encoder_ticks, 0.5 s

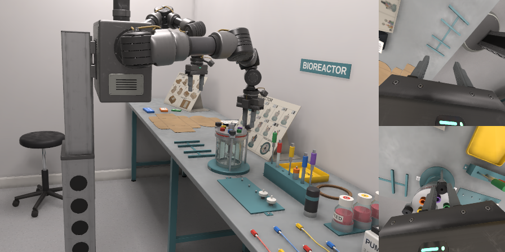R joints 96 -8 -114 57 -72 18 124, 600 -11 197, 0 0 -100, 53 -85 0, 26. L joints 122 43 -121 121 -72 15 97, 455 307 308, 0 0 -100, -92 -39 0, 60. Torso joints 806. Base. Camera -116 -1385 552, 30 92 -24, 95 -30 5
3140,1961,750,2695,1230,2257,3457,26,3434,2540,676,3428,1233,2224,3155,60,806,0,0,2048

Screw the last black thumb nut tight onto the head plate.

3106,1968,831,2661,1165,2190,3940,14,3432,2540,675,3428,1234,2222,3155,60,808,0,0,2048
